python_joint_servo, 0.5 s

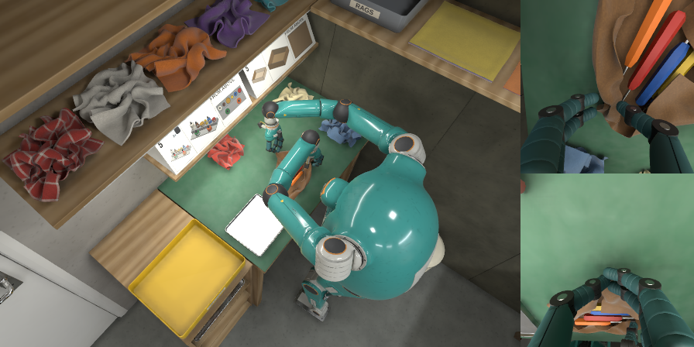R joints 73 37 -58 65 -98 95 -50, 523 -164 37, -21 6 -98, -1 -100 -6, 0, tips 0 -4 143, 12 3 144, -12 8 146. L joints 82 0 -70 72 -112 77 106, 364 -218 32, 0 -23 -97, 94 33 -8, 25, tips 0 21 146, 12 -20 146, -12 -22 146. Torso joints 477. Base. Camera 11 637 1422, 30 -41 -86, -79 -61 1
right.servo_j([1.278, 0.648, -1.010, 1.130, -1.714, 1.651, -0.880])
right.gripper.move(0.000)
right.move_thumb(0.000, -0.004, 0.143)
right.move_index(0.012, 0.003, 0.144)
right.move_middle(-0.012, 0.008, 0.146)
left.servo_j([1.426, -0.001, -1.230, 1.265, -1.961, 1.347, 1.845])
left.gripper.move(0.025)
left.move_thumb(0.000, 0.021, 0.146)
left.move_index(0.012, -0.020, 0.146)
left.move_middle(-0.012, -0.022, 0.146)
torso.move(0.477)
base.move(0.000, 0.000, 0.000)

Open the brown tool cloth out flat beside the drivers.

right.move_thumb(0.000, 0.006, 0.138)
right.move_index(0.012, -0.003, 0.142)
right.move_middle(-0.012, -0.003, 0.141)
left.gripper.move(0.010)
left.move_thumb(0.000, 0.012, 0.146)
left.move_index(0.012, -0.013, 0.146)
left.move_middle(-0.012, -0.015, 0.146)
